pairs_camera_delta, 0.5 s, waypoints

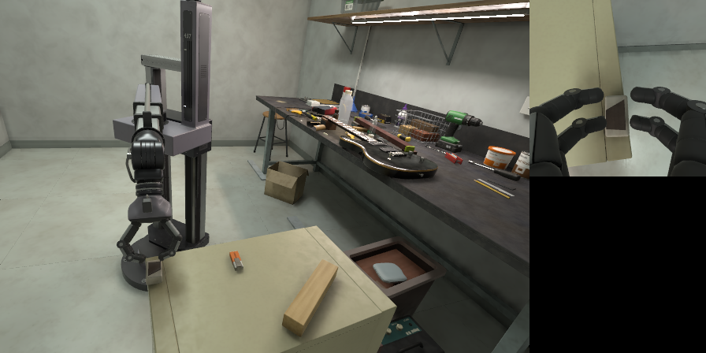R -254 193 632, 10 98 -15, -94 4 -34, 27, tips 18 -22 131, 18 21 130, -18 21 130, -18 -21 130. Camera 520, 11 -90 -42

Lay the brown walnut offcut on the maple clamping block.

position x=+4 y=+14 z=+4 rotation rx=+6.0 ry=-0.6 rz=+1.7 grip=+1 thumb thumb_x=+0 thumb_y=+0 thumb_z=+0 index index_x=+0 index_y=+0 index_z=+0 middle middle_x=+0 middle_y=+0 middle_z=+0 ring ring_x=+0 ring_y=+0 ring_z=+0
